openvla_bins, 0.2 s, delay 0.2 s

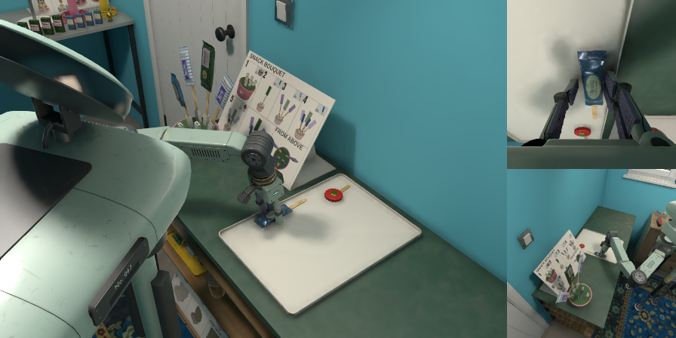R 53 122 1306, 18 69 70, -58 -50 64, 44. Base. Camera 923, 0 -79 -61

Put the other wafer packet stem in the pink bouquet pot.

128 128 128 128 128 128 1 128 128 128
